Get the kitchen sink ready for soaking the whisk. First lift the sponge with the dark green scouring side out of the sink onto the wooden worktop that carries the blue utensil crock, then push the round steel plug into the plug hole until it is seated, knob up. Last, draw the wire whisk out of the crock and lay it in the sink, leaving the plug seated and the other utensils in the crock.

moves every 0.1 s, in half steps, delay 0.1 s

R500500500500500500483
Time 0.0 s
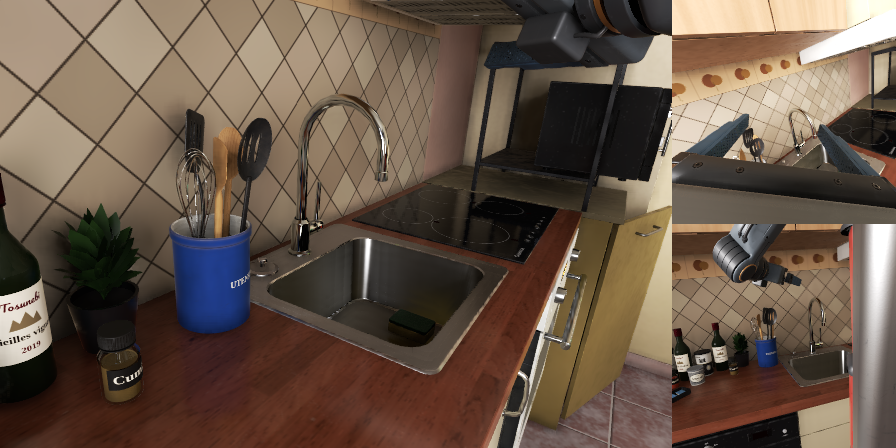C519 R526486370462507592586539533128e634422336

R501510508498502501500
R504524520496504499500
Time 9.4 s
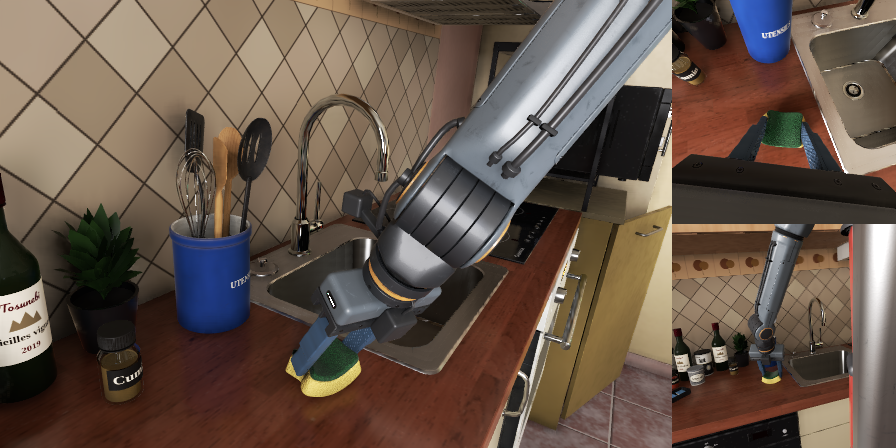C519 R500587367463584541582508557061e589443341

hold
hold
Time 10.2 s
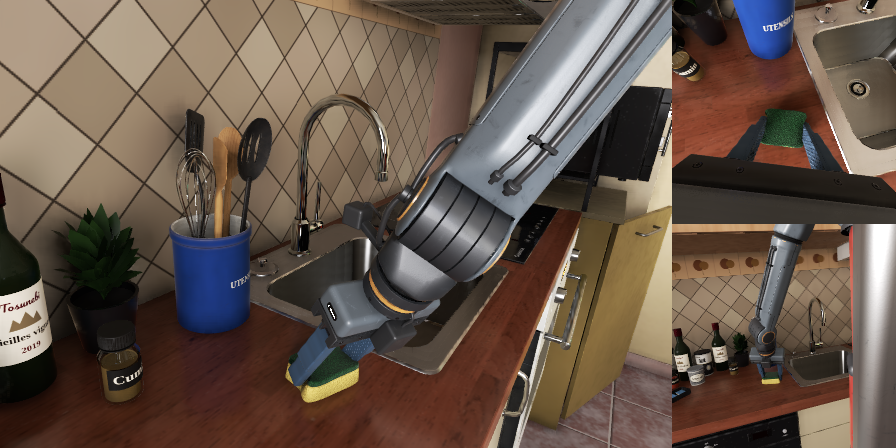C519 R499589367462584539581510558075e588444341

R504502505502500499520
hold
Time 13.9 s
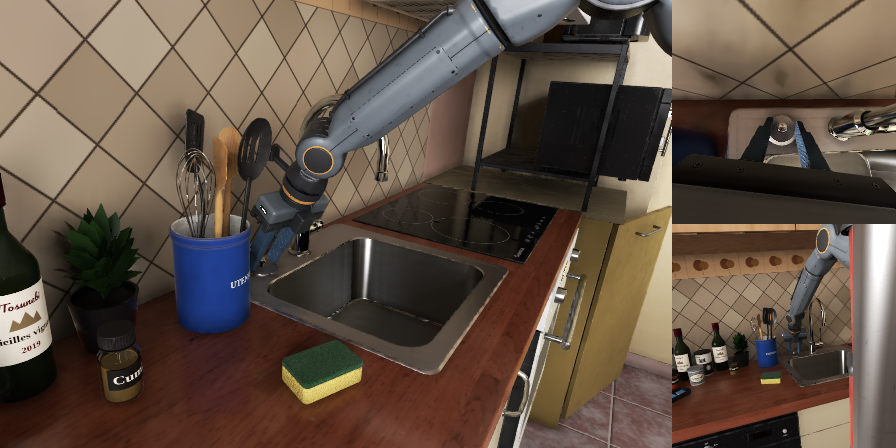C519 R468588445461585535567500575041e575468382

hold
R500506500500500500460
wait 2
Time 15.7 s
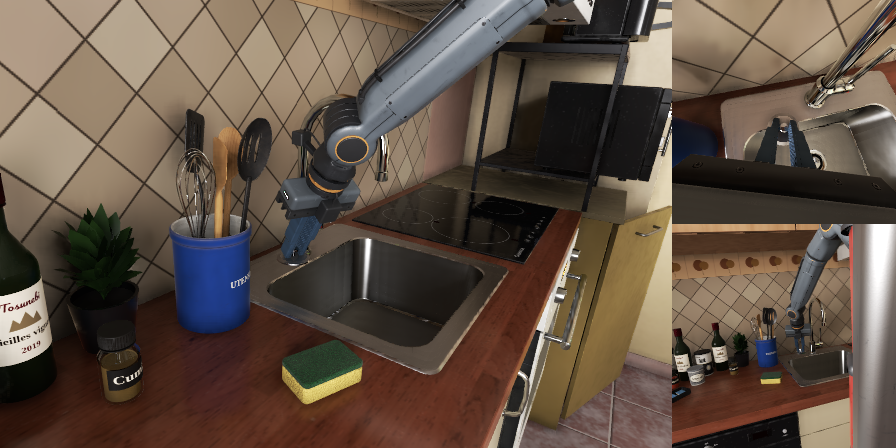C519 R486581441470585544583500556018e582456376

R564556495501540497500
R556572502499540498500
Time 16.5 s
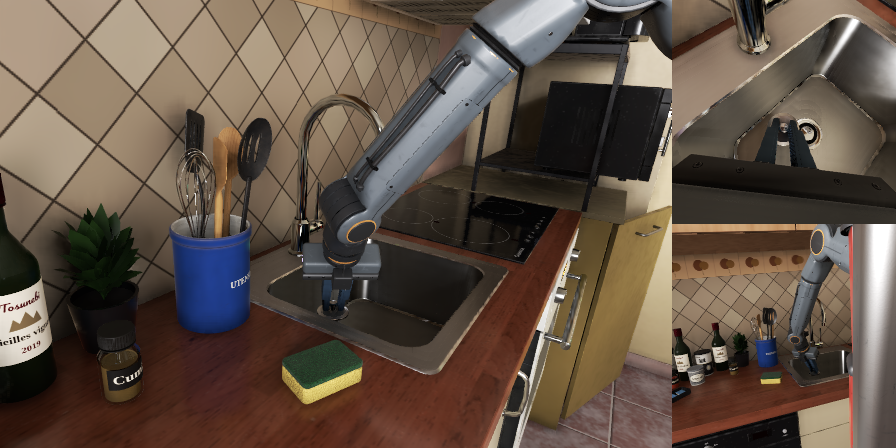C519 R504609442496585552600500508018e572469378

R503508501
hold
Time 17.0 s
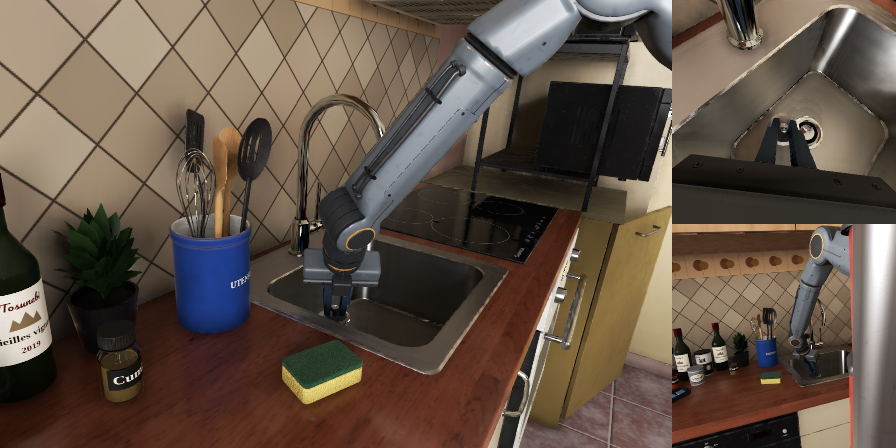C519 R505611443497585553600500506018e571471379

R549528509
R561538511
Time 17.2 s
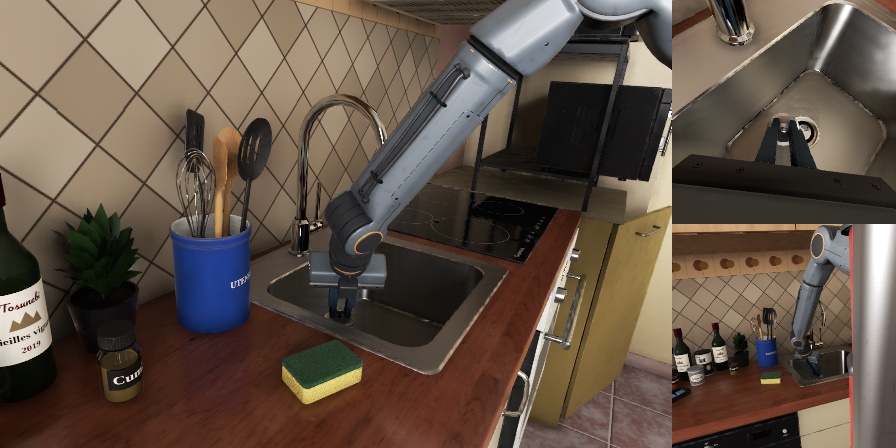C519 R509613443497585553600500506018e572471379

R559544512
R545546508
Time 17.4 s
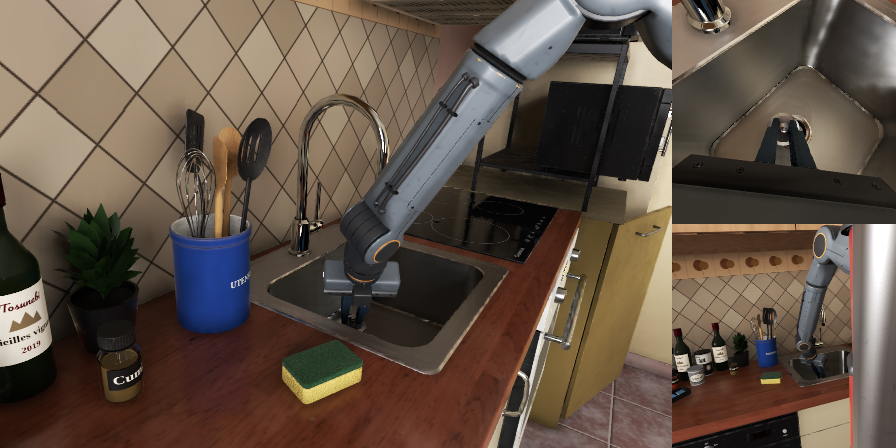C519 R515617445497585553600501506018e572471381

R529546505
R516540503
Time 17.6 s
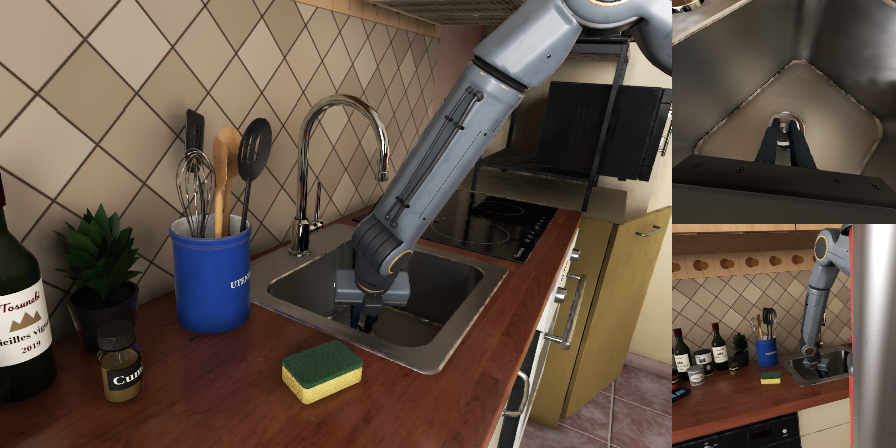C519 R519622445497585553600500506018e572472383

R506532500
R502522499
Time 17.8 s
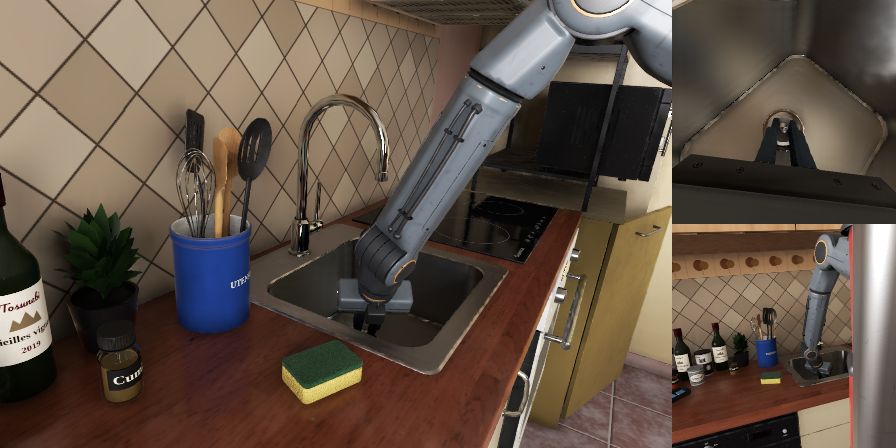C519 R521626446497585553600500505018e571475384

R500518500
R500520500
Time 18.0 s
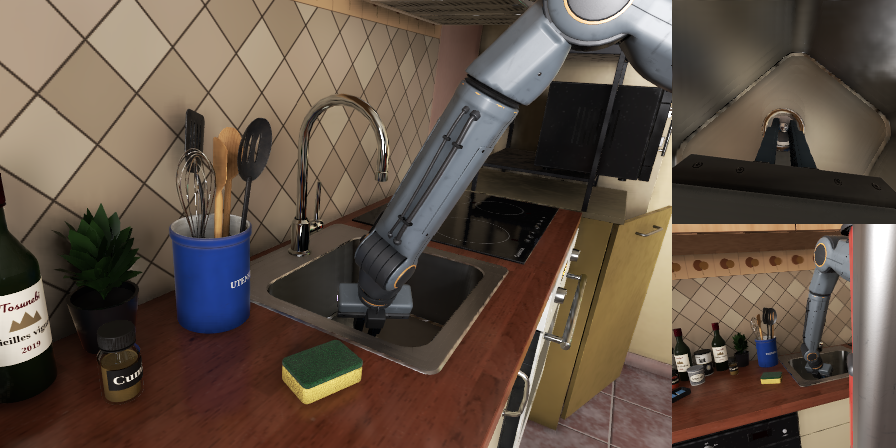C519 R521628446497585553600500506018e571476385

hold
hold
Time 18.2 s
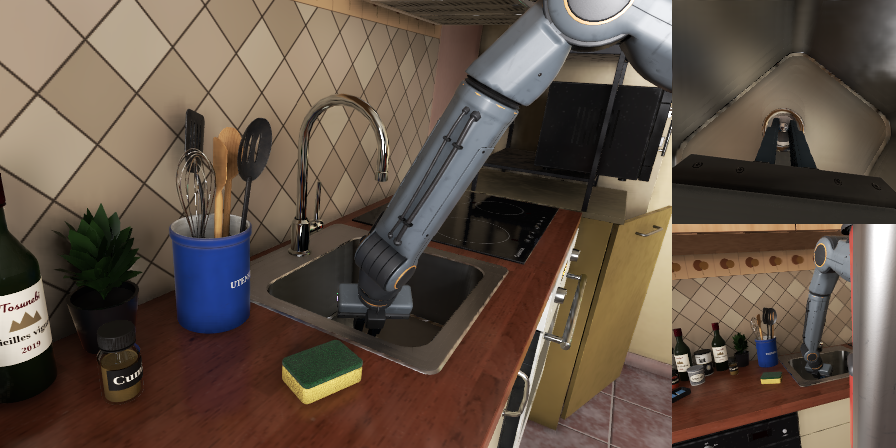C519 R521628446497584553600500506018e570477385

hold
R500510500
R500502500497500499528
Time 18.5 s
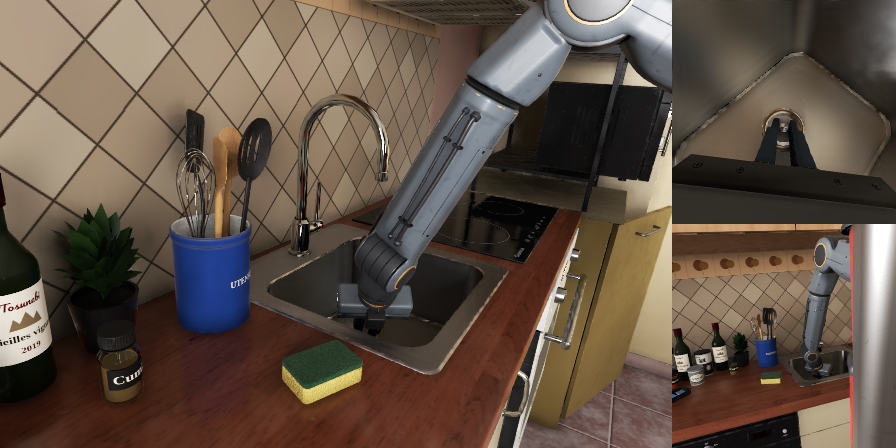C519 R521628446497584554600500506018e570477385

R500500500
hold
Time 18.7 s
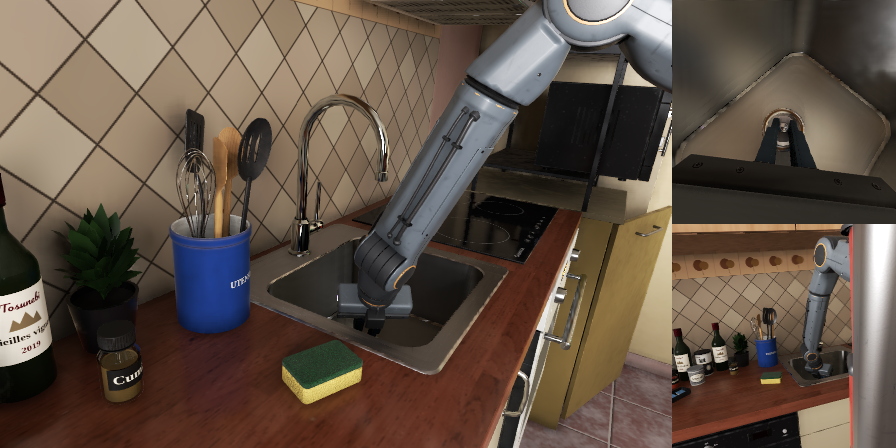C519 R521628446497585553600500506018e570477385

hold
R500500500500500500500
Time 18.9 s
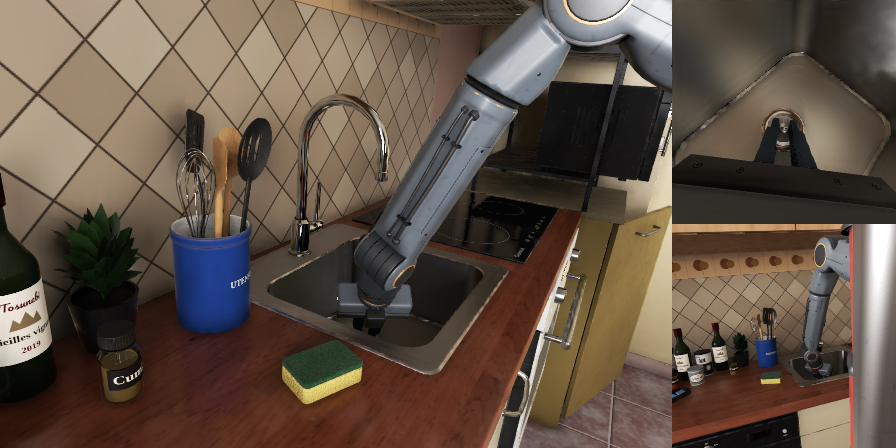C519 R521628446497585553600500505030e571476385

hold
hold
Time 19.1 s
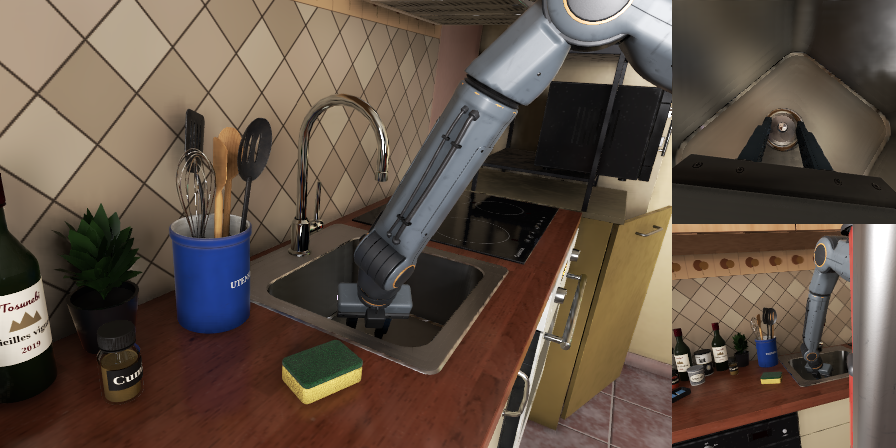C519 R521628446497585553600500505046e571476385

hold
R501480496
R499458492500500500526
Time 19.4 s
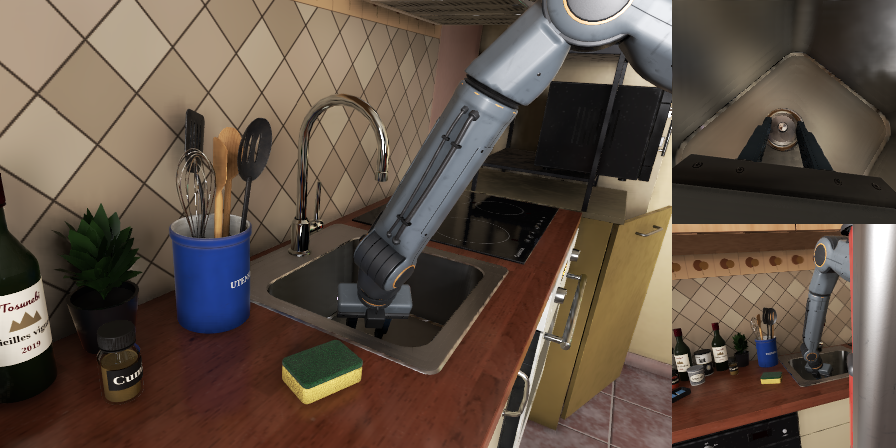C519 R521628446497585553600500505046e570476385

R497432486501500502500
R495418479500504506500
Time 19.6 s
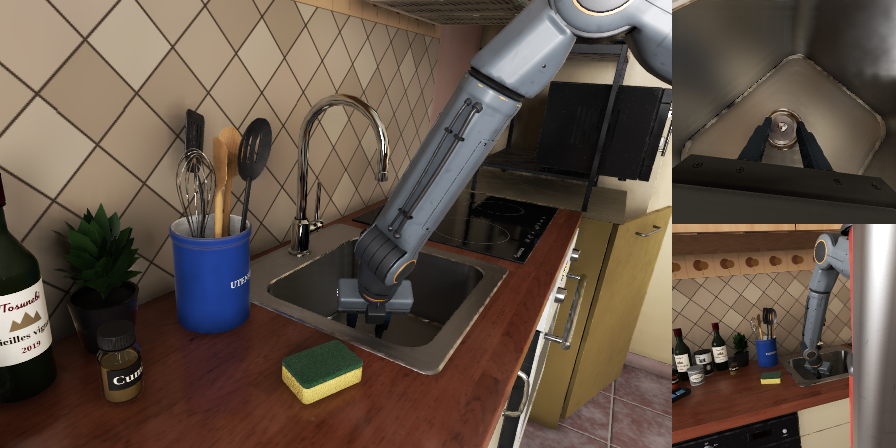C519 R521623445497585553600500506046e572473383

R489402466502506512500
R483398457501510516500
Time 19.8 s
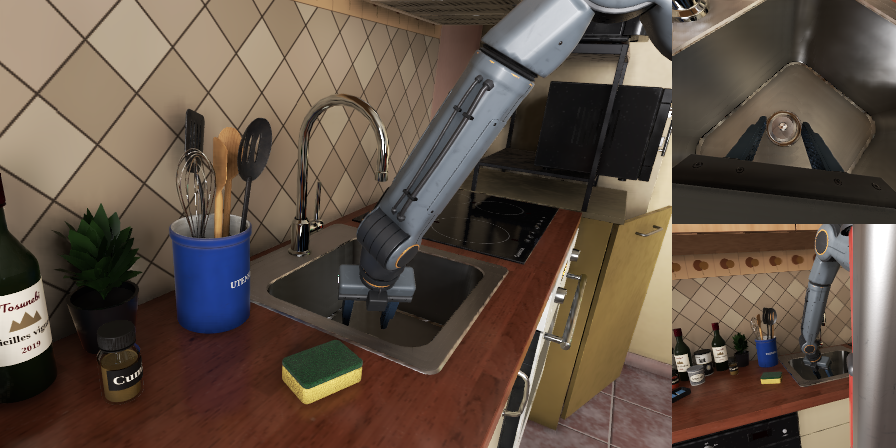C519 R520615443496585553600502505072e575467381

R478396448500512519500
R475400445499514523500
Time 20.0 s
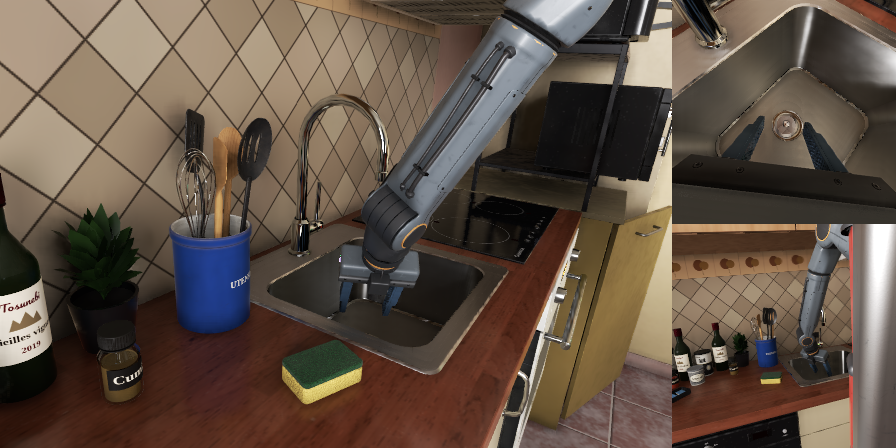C519 R518604438492584554600508502072e579459376

R469404439500514525500
R467406439498516526500
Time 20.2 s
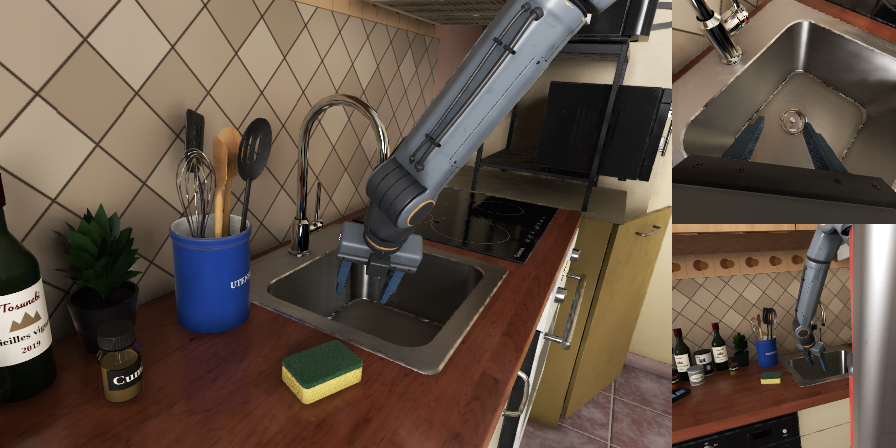C519 R516594432488583554599516497072e584451371

R466406437498516524500
R466406436496516525500
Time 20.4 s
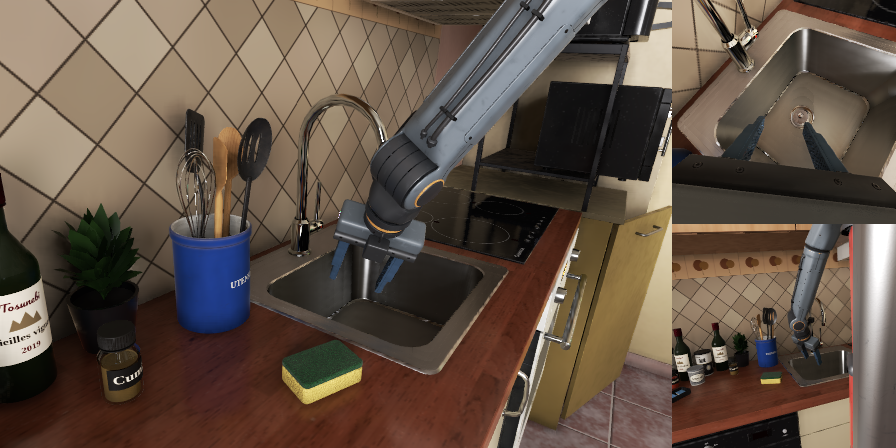C519 R512584426483582555596525492072e589446366

R461408435494516527500
R459410436493516528500
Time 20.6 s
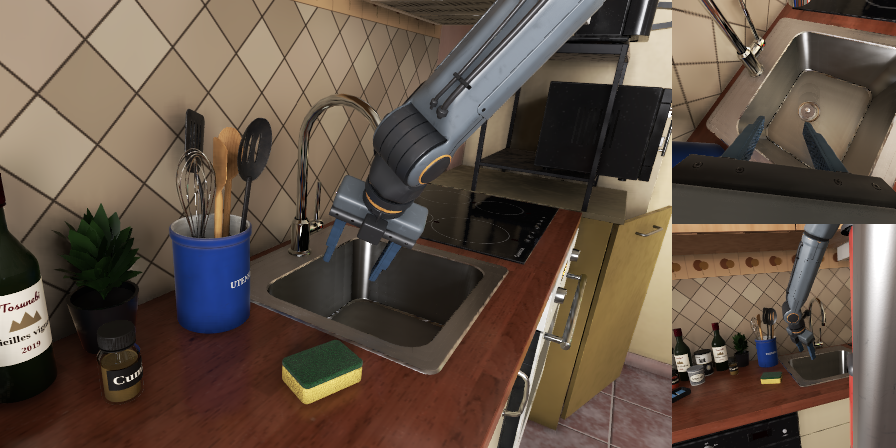C519 R509574419479581555593534486072e594441361

R457412434492516526500
R455412435491516524500
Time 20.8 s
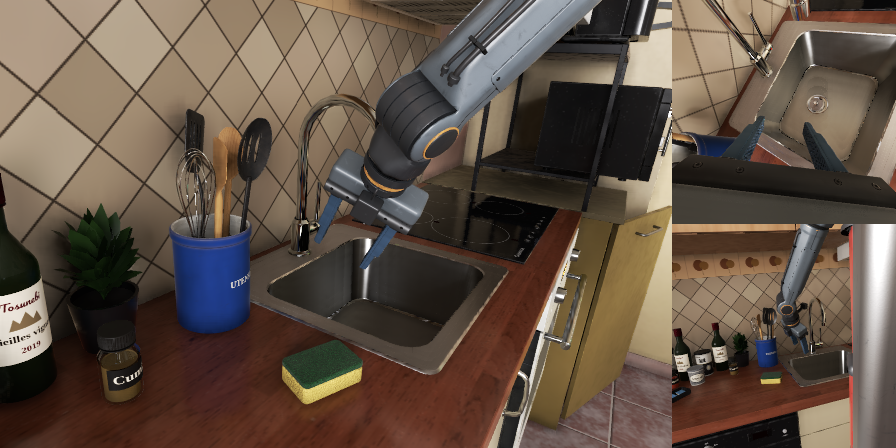C519 R505565412474580555588543479072e599437357

R453414436491516522500
R453414436491516522500
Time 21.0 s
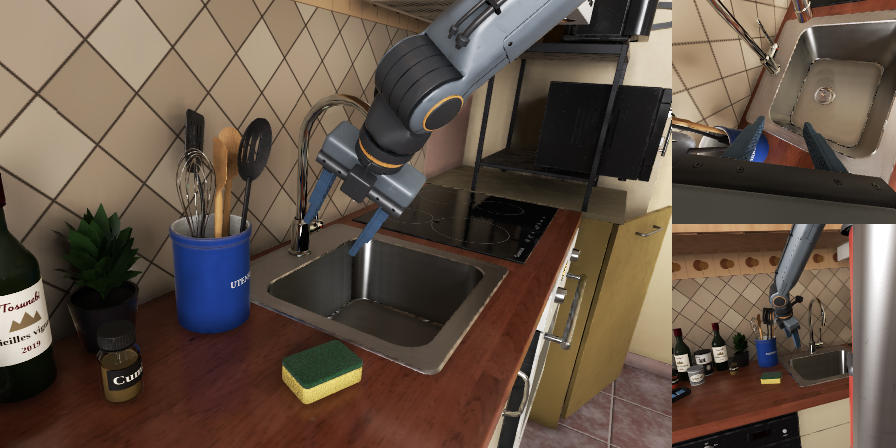C519 R500555406470579554582550473072e603434353

R447416436488518521500
R443418437486518522500
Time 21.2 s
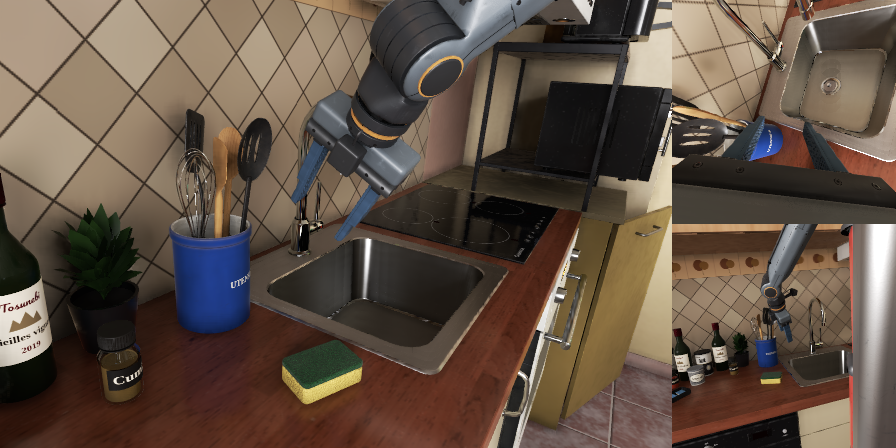C519 R495546399467578553576555466072e605432350

R436422441486518520500
R431426445485518518500
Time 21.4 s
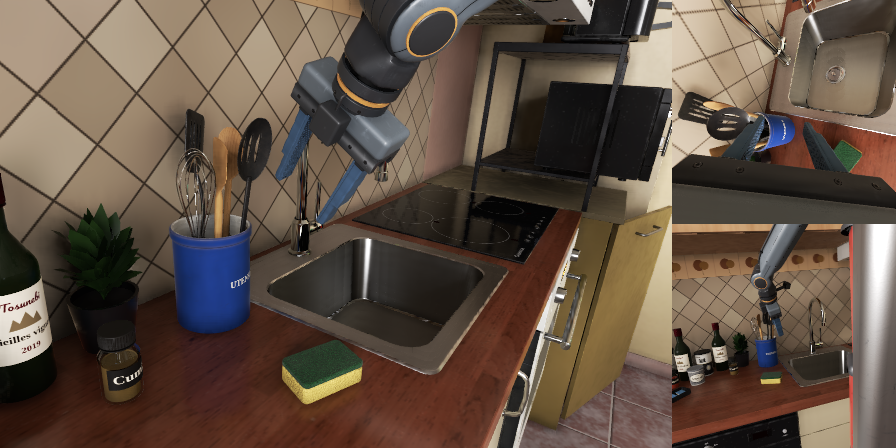C519 R489538392465578552569559459072e606432348

R417440454481518513500
R408456464479520511500
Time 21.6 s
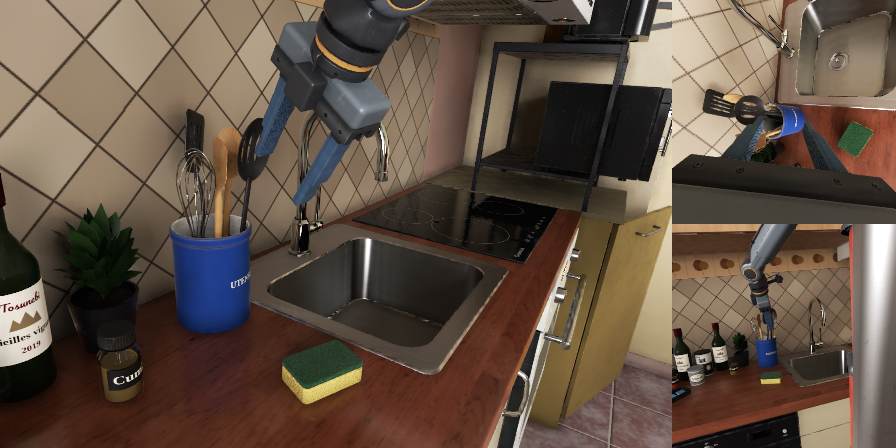C519 R482530386463578550562561451072e605432346

R403480476475520506500
R413498487473520503500
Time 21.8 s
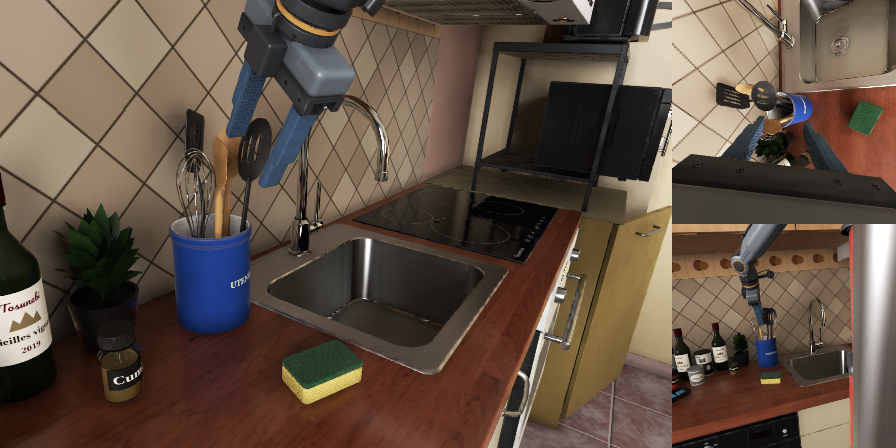C519 R473525382463581546556559442072e599436346

R437512500478514499500
R463514504485510499500
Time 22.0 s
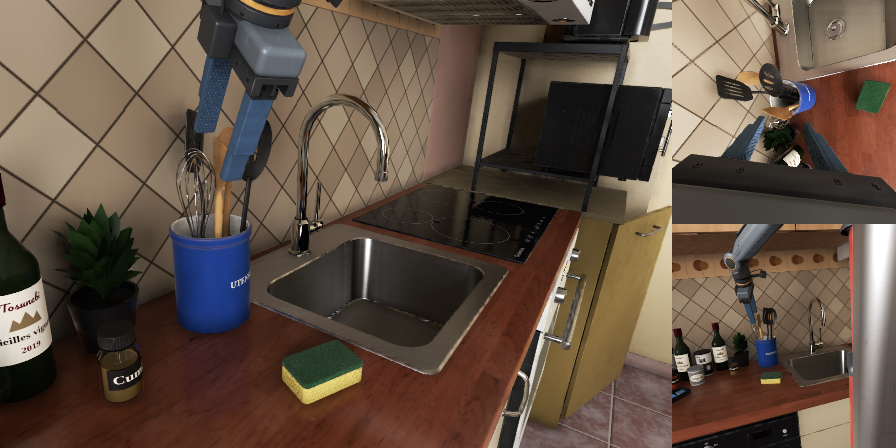C519 R464524381466585541551553433072e590442347

R484508503
R494504502
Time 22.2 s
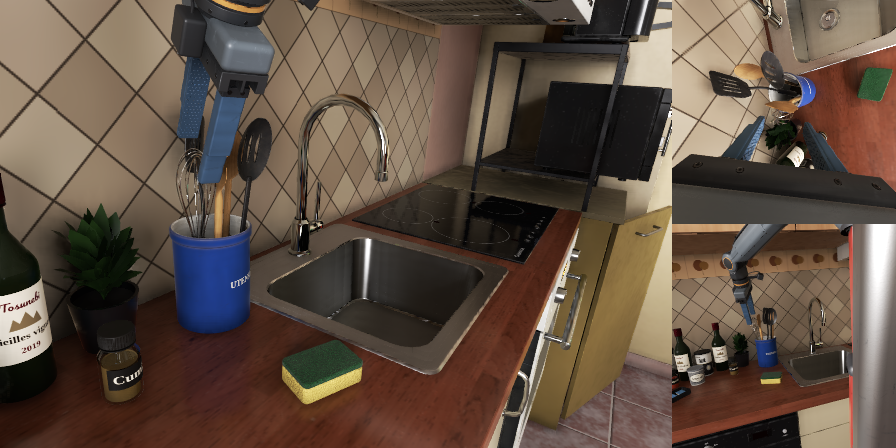C519 R459526381469587537549548428072e585446348

hold
hold
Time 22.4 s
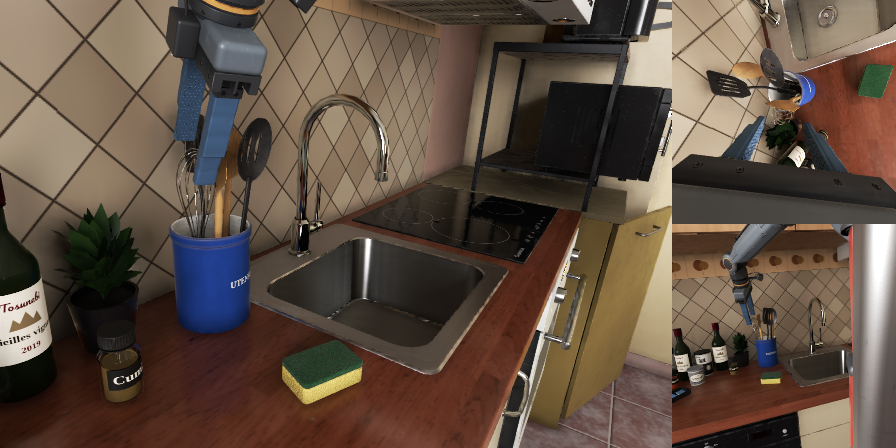C519 R458526381469588536549548427072e584447348

R493504504496504499500
R485510507491506497500
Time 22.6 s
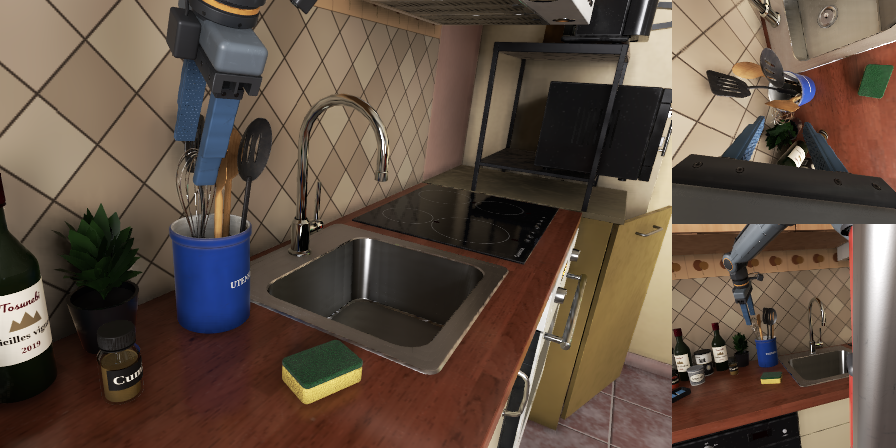C519 R458526381469588537549548427072e584447348

R480522515482510491500
R479526518475512489500
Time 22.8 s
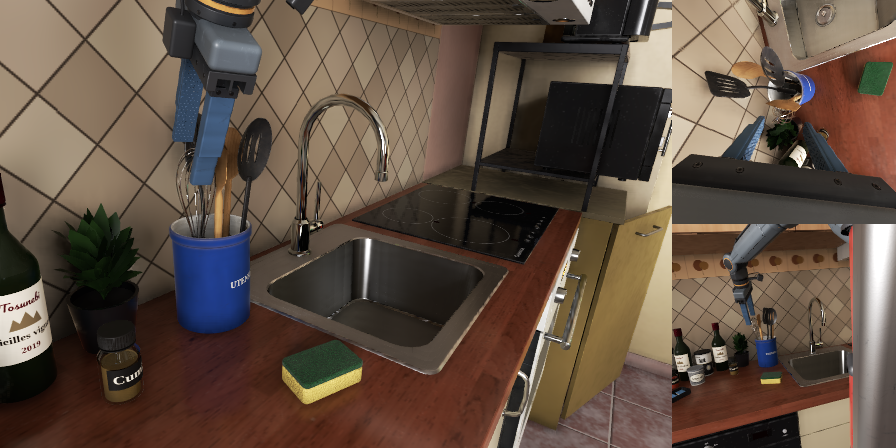C519 R457527382470589534547545424072e582449349

R482532521472514486500
R489532518474512486500
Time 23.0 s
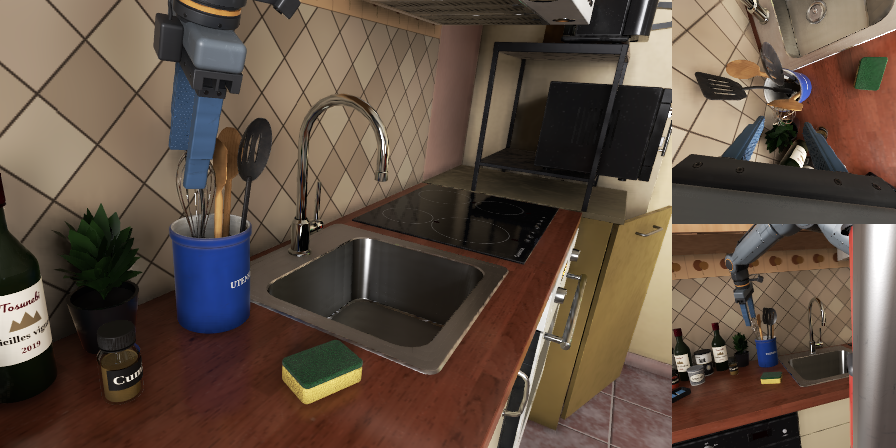C519 R455530384475593528545536419072e577455353

R496536518479508488500
R499542515485506492500
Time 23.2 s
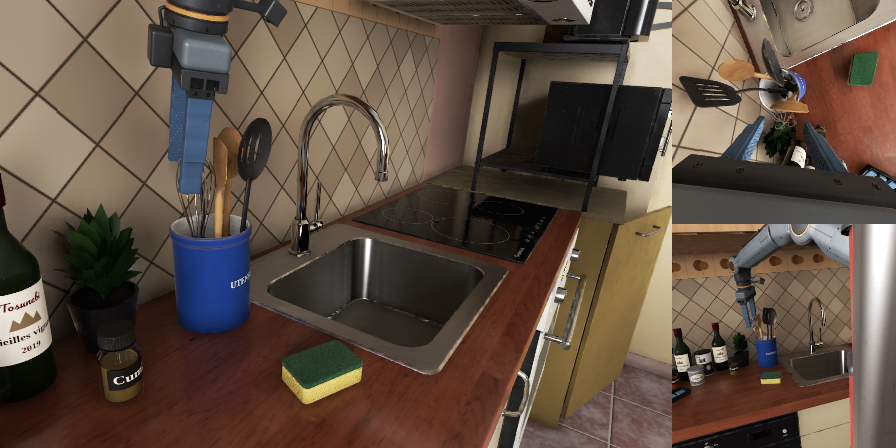C519 R454533386482596520543526414072e571462356

R499540511
R498536507496502499500
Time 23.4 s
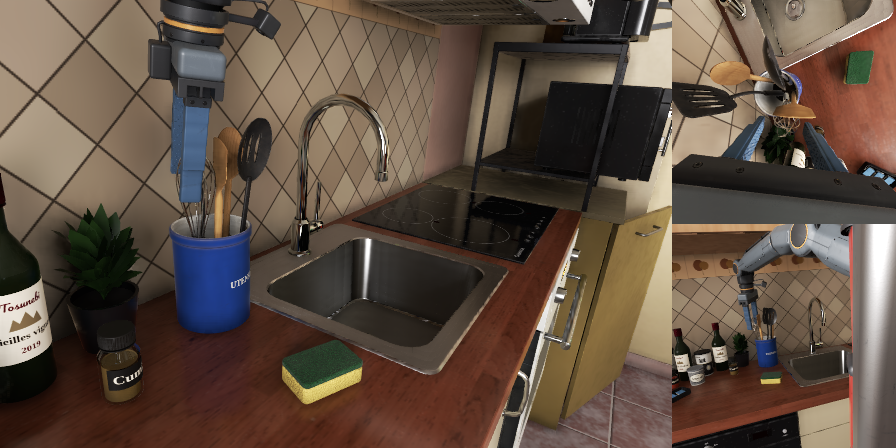C519 R453537387485598514542520411072e568467359

R501520504
R499508504500500500500
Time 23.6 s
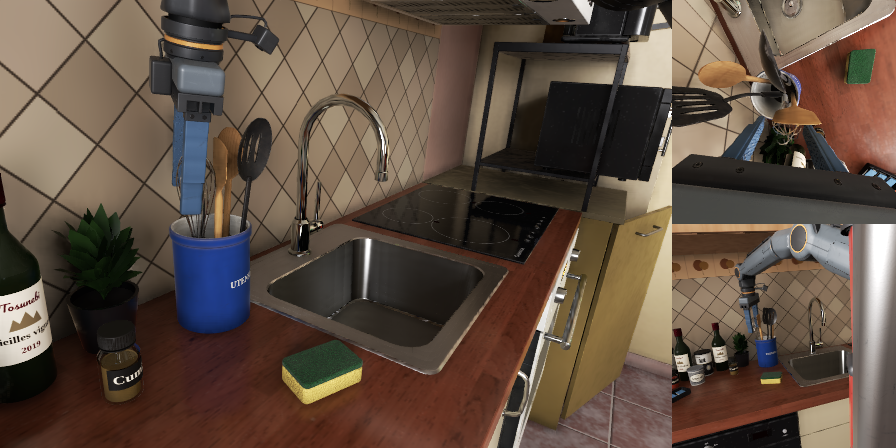C519 R453541388485598513541518411072e567469360

R500498500
R500500500500500500472
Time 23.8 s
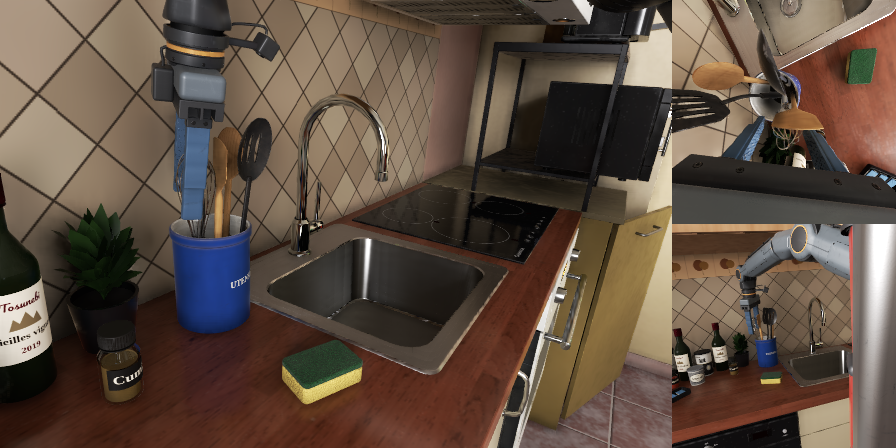C519 R453542388485598513541518411072e567469360

hold
hold
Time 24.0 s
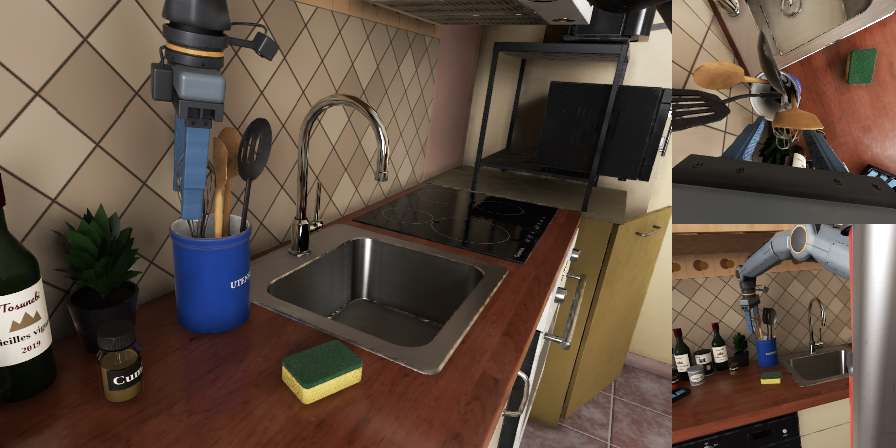C519 R453542388485598513541518411072e567469360

hold
hold
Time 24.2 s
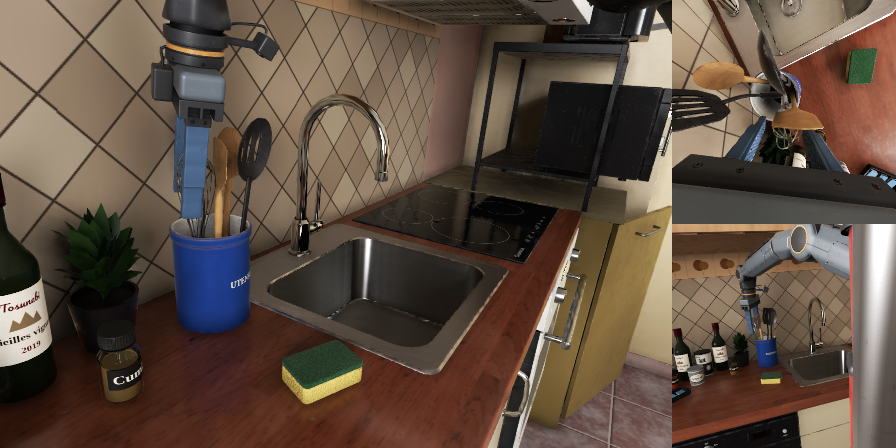C519 R453543388485598513541518411055e567469360

hold
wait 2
R501482497500500500490
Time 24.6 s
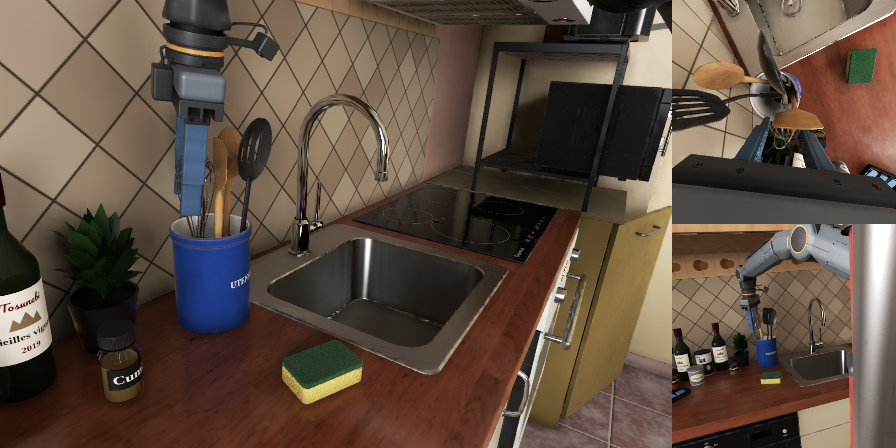C519 R453543388485598513541518411051e567469360

R500466494
R499450490504500499500
